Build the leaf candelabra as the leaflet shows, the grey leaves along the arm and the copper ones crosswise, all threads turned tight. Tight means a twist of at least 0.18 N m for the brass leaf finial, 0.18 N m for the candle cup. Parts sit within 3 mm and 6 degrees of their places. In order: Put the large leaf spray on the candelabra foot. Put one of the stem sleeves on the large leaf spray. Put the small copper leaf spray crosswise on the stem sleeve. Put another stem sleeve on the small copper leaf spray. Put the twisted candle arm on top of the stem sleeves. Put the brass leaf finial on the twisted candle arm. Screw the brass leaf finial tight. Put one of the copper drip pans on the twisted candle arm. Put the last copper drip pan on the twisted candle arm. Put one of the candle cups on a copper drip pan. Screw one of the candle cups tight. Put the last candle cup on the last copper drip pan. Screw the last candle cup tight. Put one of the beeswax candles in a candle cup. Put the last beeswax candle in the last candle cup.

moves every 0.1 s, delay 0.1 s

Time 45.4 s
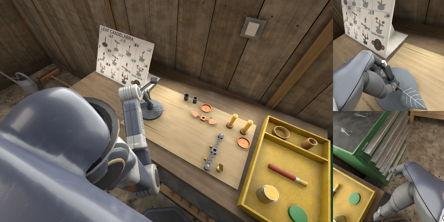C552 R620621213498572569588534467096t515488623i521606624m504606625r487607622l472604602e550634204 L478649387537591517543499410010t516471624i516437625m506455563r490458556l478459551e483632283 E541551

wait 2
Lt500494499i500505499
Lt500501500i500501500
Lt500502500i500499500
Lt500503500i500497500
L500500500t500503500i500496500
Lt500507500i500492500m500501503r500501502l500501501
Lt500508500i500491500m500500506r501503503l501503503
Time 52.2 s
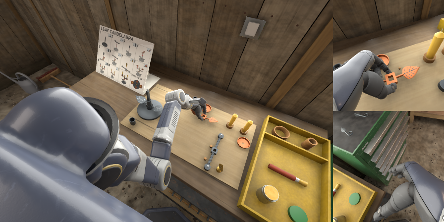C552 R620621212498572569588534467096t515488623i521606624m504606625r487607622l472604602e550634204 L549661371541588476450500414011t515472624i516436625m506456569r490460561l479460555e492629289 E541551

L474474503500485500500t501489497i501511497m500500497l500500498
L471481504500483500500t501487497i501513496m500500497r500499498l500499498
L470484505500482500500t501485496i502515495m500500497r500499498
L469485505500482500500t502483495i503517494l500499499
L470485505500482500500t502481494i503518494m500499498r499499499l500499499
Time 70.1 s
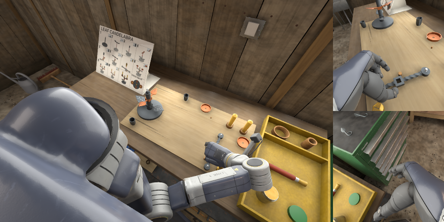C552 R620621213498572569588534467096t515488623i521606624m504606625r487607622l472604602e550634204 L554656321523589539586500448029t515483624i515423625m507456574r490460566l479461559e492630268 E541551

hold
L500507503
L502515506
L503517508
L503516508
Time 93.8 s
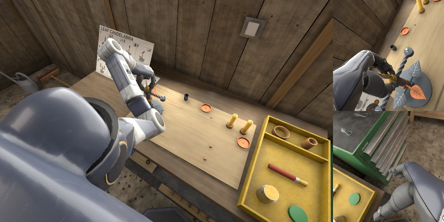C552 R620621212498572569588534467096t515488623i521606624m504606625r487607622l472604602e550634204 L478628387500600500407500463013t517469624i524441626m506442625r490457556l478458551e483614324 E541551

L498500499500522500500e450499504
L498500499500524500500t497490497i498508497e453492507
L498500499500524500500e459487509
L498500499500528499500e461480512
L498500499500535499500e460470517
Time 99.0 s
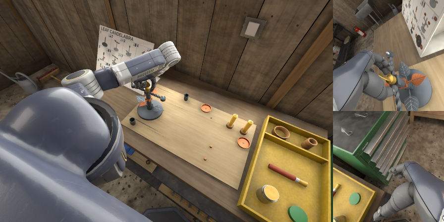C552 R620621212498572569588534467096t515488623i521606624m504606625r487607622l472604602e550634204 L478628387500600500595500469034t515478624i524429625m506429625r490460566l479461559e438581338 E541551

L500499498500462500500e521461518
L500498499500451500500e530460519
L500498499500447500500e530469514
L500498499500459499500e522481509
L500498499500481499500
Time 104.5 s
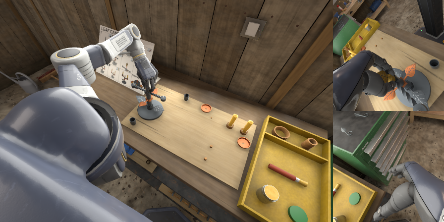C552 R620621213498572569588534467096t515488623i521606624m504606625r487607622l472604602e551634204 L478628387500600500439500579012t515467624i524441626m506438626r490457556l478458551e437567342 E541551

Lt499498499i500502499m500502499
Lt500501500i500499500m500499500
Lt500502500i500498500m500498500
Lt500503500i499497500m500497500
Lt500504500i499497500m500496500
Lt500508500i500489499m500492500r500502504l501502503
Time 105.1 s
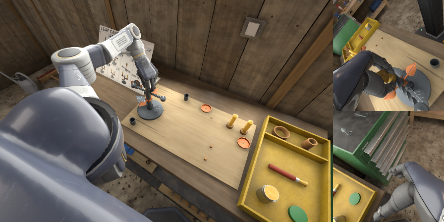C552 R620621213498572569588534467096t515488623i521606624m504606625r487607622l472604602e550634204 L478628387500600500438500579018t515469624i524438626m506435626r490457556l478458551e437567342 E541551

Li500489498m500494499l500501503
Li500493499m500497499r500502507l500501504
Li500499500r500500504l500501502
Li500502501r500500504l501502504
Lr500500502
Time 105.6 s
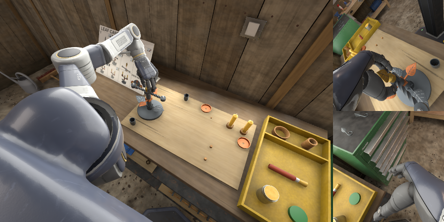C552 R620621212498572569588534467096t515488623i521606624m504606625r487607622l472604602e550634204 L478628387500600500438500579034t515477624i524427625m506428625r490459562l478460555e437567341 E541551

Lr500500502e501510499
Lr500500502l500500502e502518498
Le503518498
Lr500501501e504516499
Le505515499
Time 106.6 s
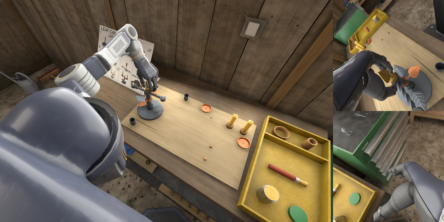C552 R620621212498572569588534467096t515488623i521606624m504606625r487607622l472604602e550634204 L479628387499600500422499562034t515477624i524429626m506428625r490460566l478461559e433579337 E541551

L499498498500447499500e466523460
L500499499501447499500
L501499499501447500500e476517462
L501499498501448500500
L501499498500450499500e494520474
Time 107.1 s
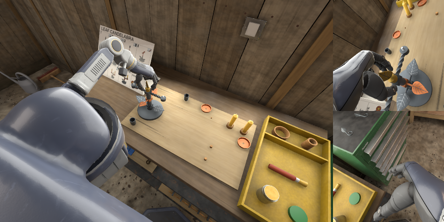C552 R620621213498572569588534467096t515488623i521606624m504606625r487607622l472604602e551634204 L479628388499600500406499467034t515477624i524429626m506428625r490460566l478461559e417591316 E541551

L501499498500451499500
L500499499500452500500
L500500499500451500500
L501500499500448500500
L500500499500447501500
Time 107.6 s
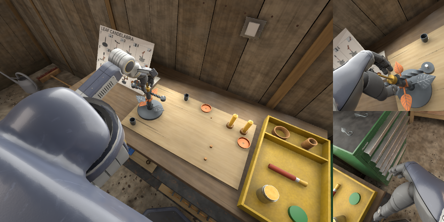C552 R620621213498572569588534467096t515488623i521606624m504606625r487607622l472604602e551634204 L479628387500600500471500404034t515477624i524429626m506428625r490460566l478461559e418600310 E541551

L500500499500447501500
L500500499499446501500e538501535
L499500499499446501500
L500500498499451501500e530481536
L501501497498459501500e508448541
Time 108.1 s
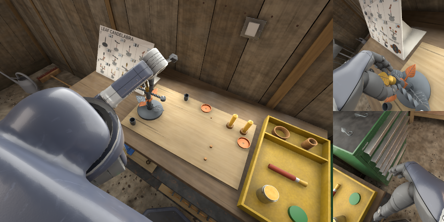C552 R620621213498572569588534467096t515488623i521606624m504606625r487607622l472604602e550634204 L479628388501600501566500425034t515477624i524429626m506428625r490460566l478461559e436603324 E541551

L499499498499465502500e502433539
L497498499499465501500e510438531
L498498499499457500500e520443526
L499498499499450500500e529452522
L500497499500447500500e532463517
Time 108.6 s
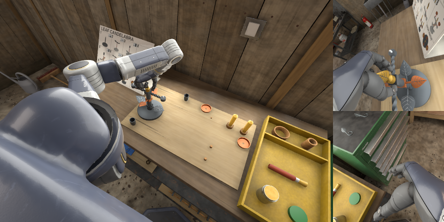C552 R620621212498572569588534467096t515488623i521606624m504606625r487607622l472604602e550634204 L479628387500600500600500491034t515477624i524429626m506428625r490460566l478461559e442573343 E541551

L501497499500451500500e525475509
L500497499500471499500
hold
hold
hold
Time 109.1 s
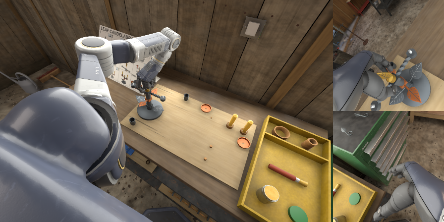C552 R620621212498572569588534467096t515488623i521606624m504606625r487607622l472604602e550634204 L479627387500600500584500555034t515477624i524429626m506428625r490460566l478461559e451562347 E541551

hold
hold
L500500498
L500500498
hold
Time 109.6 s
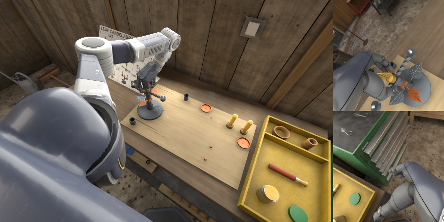C552 R620621212498572569588534467096t515488623i521606624m504606625r487607622l472604602e550634204 L479628387500600500584500554034t515477624i524429626m506428625r490460566l478461559e451563347 E541551

hold
Lt500496500i500506500m500505500
hold
Lt500496500i500506500m500505500
Lt500497500i500506500m500505500
Lt500497500i500506500m500505500
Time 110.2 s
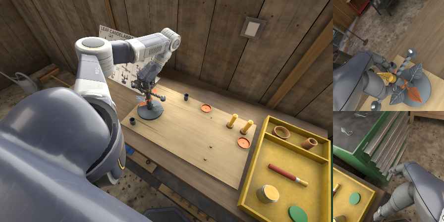C552 R620621212498572569588534467096t515488623i521606624m504606625r487607622l472604602e550634204 L479628387500600500584500554025t515474624i524435626m506433625r490460566l478461559e451563347 E541551

Lt500497500i500506499m500505500
Lt500496500i500501499m501500500
Lt500496500m500499500
Lt500496500
Lt500499500i499502500m500502500
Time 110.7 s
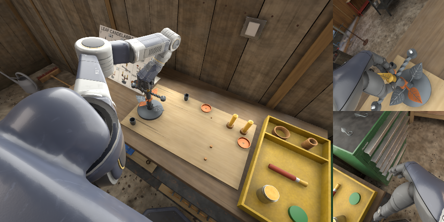C552 R620621212498572569588534467096t515488623i521606624m504606625r487607622l472604602e550634204 L479628387500600500584500554017t515469624i524438625m506436626r490460566l478461559e451563347 E541551

Lt500496499i499505499m500505498r500500499l500500499
Lt500492497i499507498m500507497r500500497l501500497
L500499499500505500500t501491497e503492502
L501499499500523500500t500490497i499507498m500506498r500500497l501499497e500472500
L501499499500542500500r500500497l501499497e492466497
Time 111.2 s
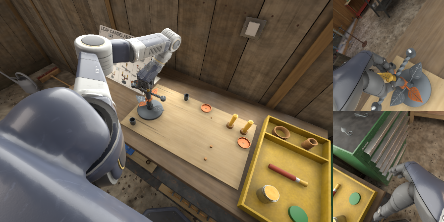C552 R620621212498572569588534467096t515488623i521606624m504606625r487607622l472604602e551634204 L479628387500600500588500548014t516467624i524439625m506437625r490460563l479461557e452561347 E541551

L500499499500549500500t500490497i499508498m500507498r500500497
L500499499500550500500i499507498r500500497l500500498e479479491
L500499499500550500500r500500497l500500498
L500499499500550500500t501489497l500500498
L500499500500550500500
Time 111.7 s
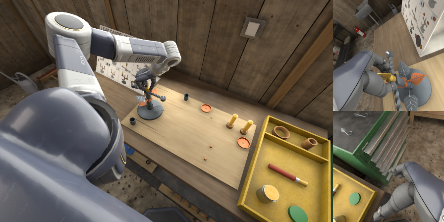C552 R620621212498572569588534467096t515488623i521606624m504606625r487607622l472604602e550634204 L479628387500600499590500457013t515468624i524440625m507438625r491460559l479460553e442547343 E541551

L499499500501550499500r500499498l500499499
L499499500501550499500e463487473
L500499500500549500500
L500499500500546500500t501487496i499504498m499505498r499499499l500499499
L500499500500543499500e472501473
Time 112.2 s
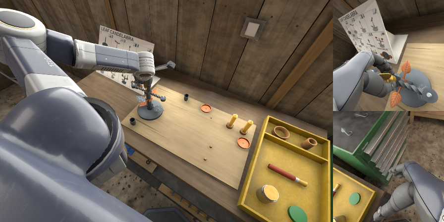C552 R620622213498572569588534467096t515488623i521606624m504606625r487607622l472604602e550634204 L479628387499600499517499402013t515468624i524441625m506439625r491459557l479459552e423541331 E541551

L499499500500536499500
L499499500500529499500t500487496i499505499r500498499
L500499501500525499500e493497491
L500499501500523499500
L499499501500523499500
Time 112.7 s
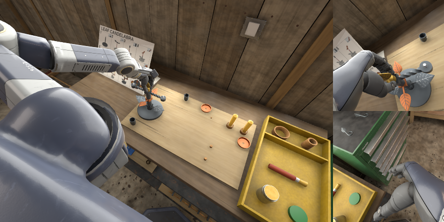C552 R620621213498572569588534467096t515488623i521606624m504606625r487607622l472604602e550634204 L479628387499600499457499410013t516468624i524441625m506439625r490457556l478458551e414539321 E541551

L500499501500523499500
L500499502500522499500t498488496m501504498
L500499502500523499500
L500499501500525499500
L500499501500532499500
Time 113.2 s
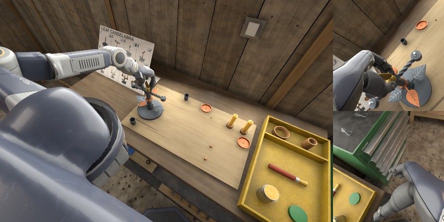C552 R620621213498572569588534467096t515488623i521606624m504606625r487607622l472604602e551634204 L479628387499600500422500438014t516469624i524441625m507439625r490457556l478458551e409552318 E541551

L500499501499538500500
L501499501499543500500e519524522
L501499501499547499500e528514531
L501499501499550499500
L501499501499551499500e543500539
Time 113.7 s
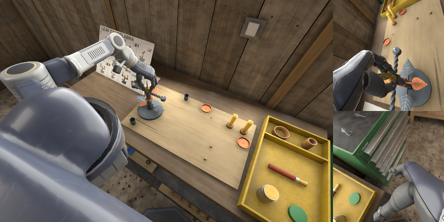C552 R620621213498572569588534467096t515488623i521606624m504606625r487607622l472604602e551634204 L479628387499600501401499512014t517468624i524440625m507439625r490457556l478458551e415567325 E541551

L502499501499551500500
L502498500499550500500t497489497
L502498500499535500500
L503498500499514500500
L502498499
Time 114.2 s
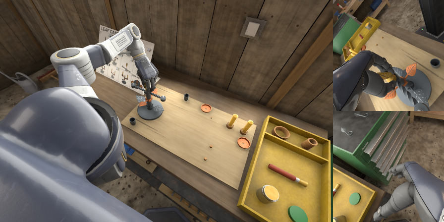C552 R620621213498572569588534467096t515488623i521606624m504606625r487607622l472604602e550634204 L478628387500600500439500579014t517467624i524439626m507438625r490457556l478458551e437567341 E541551

hold
Lt497491497
Lt499496499i499503499m500503499
Lt500501500i500499500m500499500
Lt500502500i500498500m500498500
Lt500503500i500497500m500497500
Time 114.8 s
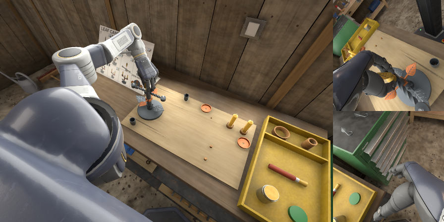C552 R620621213498572569588534467096t515488623i521606624m504606625r487607622l472604602e550634204 L479628387500600500440499580017t517468624i525437626m507436625r490457556l478458551e438567342 E541551

Lt500504500i500497500m500496500
Lt500508500i500491500m500493500r500501502l500501501
Lt499506500i499493500r500502506l500502505
Lt499504500r500501504l500501504
Lt499502500m499499500r500503504l501502504
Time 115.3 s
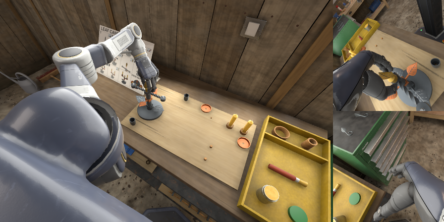C552 R620621212498572569588534467096t515488623i521606624m504606625r487607622l472604602e550634204 L479628387500600500439500580032t516476624i524429626m507429625r490459559l478460554e438567342 E541551

Lr500501505l501501504
Ll501501504
Lr500499503e501509499
Lr500500502e502517499
Lr500500501e503519498
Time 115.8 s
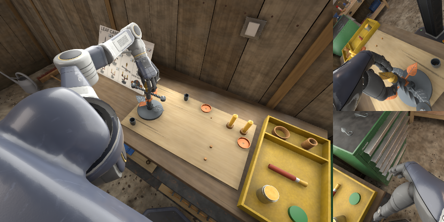C552 R620621212498572569588534467096t515488623i521606624m504606625r487607622l472604602e550634204 L479628387500600500439500580034t515478624i523428626m506429625r490460565l479461559e438568342 E541551

Le505518499
Le506517499
Le507516499
L501499498500499500500e505514498
L501499498500492500500e497509496
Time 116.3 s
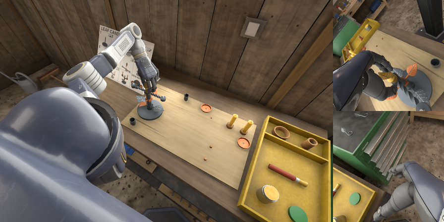C552 R620621212498572569588534467096t515488623i521606624m504606625r487607622l472604602e550634204 L479628387500600500439500579034t515478624i523428626m506429625r490460566l479461559e440578340 E541551

L501499497500482501500
L500499498501467501500
L499500498501453500500e466524470
L499499498500447499500
L500498498500447499500
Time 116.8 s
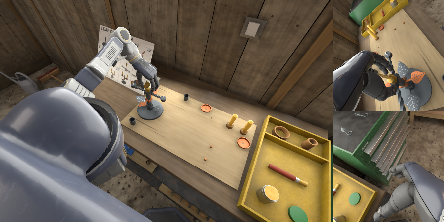C552 R620621212498572569588534467096t515488623i521606624m504606625r487607622l472604602e550634204 L479628387499600500405499532034t515478624i523428626m506429625r490460566l479461559e430587331 E541551

L501499499501447500500
L501499499501446500500
L501499498500447499500
L501499498500449499500
L500499499500449500500
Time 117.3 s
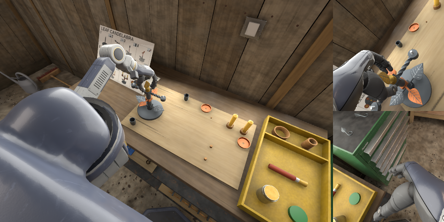C552 R620621213498572569588534467096t515488623i521606624m504606625r487607622l472604602e550634204 L479628387500600500423499436034t515478624i523428626m506429625r490460566l479461559e421602312 E541551

L500499499500449500500
L500499499500448500500
L500500499500447501500e521507517
L500500499500447501500
L500500499499447501500e528494533
